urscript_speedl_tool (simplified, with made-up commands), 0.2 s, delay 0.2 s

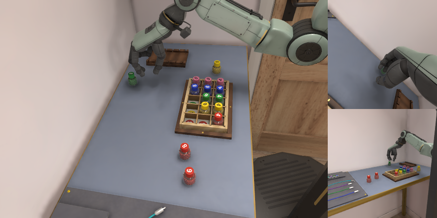R -89 485 670, -5 100 0, -100 -5 0, 26, tips 20 33 149, 31 78 150, 8 78 150, -13 49 80. Base. Camera 574, -6 71 70, 100 8 0

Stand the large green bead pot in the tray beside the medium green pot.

speedl(in_tool([-0.080, 0.119, 0.031, -0.01, -0.02, 0.33]), a=5)
rq_move(199)
set_thumb([0.000, 0.000, 0.000])
set_index([0.000, 0.000, 0.000])
set_middle([0.000, 0.000, 0.000])
set_ring([0.000, 0.000, 0.000])
set_base([0.000, 0.000, 0.00])
